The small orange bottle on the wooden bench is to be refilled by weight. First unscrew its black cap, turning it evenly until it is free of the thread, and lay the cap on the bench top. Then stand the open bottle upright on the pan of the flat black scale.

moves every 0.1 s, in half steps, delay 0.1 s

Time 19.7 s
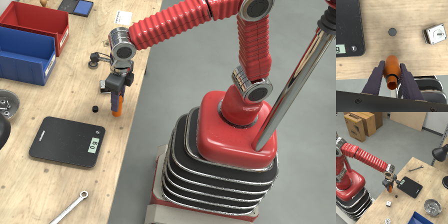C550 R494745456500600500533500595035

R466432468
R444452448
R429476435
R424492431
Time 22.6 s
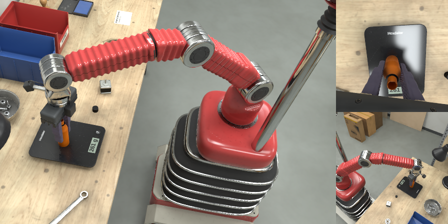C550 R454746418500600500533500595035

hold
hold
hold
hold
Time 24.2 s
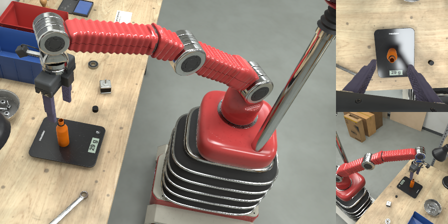C550 R454712418499600500533500595075

R501494502
R503498501
hold
hold
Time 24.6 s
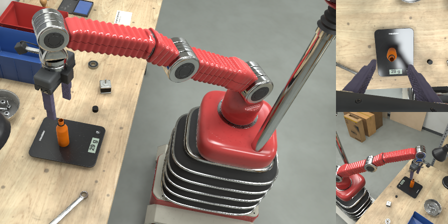C550 R454711418500600500533500595075

hold
hold
hold
hold
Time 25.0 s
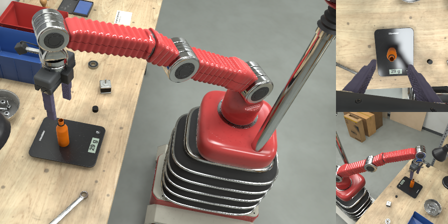C550 R454711418500600500533500595075

hold
hold
hold
hold
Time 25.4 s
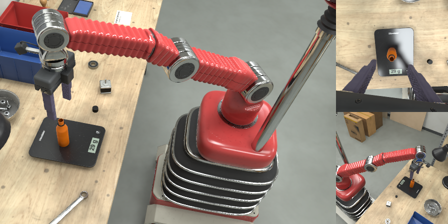C550 R454711418500600500533500595075

done
